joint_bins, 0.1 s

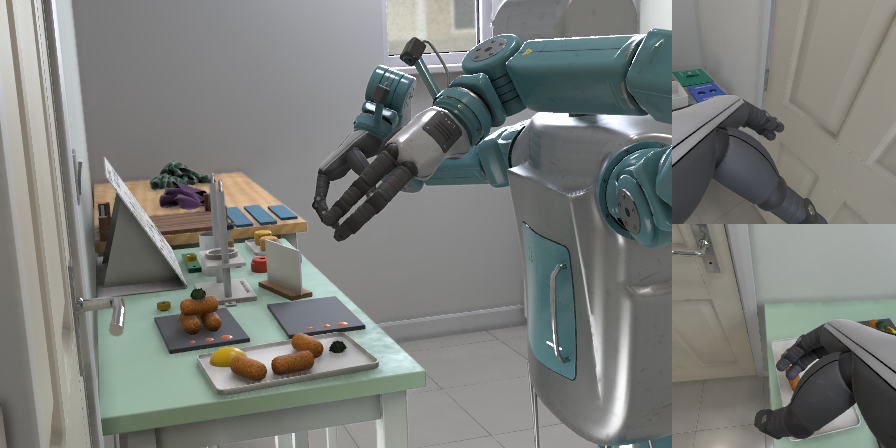R joints 80 58 -37 138 85 -99 105, 404 -175 277, -7 56 -82, 90 -31 -29, 49, tips 15 15 124, 21 79 125, 4 79 125. L joints -4 115 46 140 70 -91 155, 465 329 378, 73 -21 -65, -25 -97 3, 96, tips 15 12 123, 21 -106 124, 4 -106 125. Torso joints 248. Base. Camera 564 1204 537, -10 -98 -20, -99 11 -5

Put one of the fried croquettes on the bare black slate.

121 126 133 125 128 131 103 131 128 128 128 128 128 128 128 128 128 128 128 128 127 128 128 128 255 128 128 128 128 128 128 128 128 128 127 128 128 128
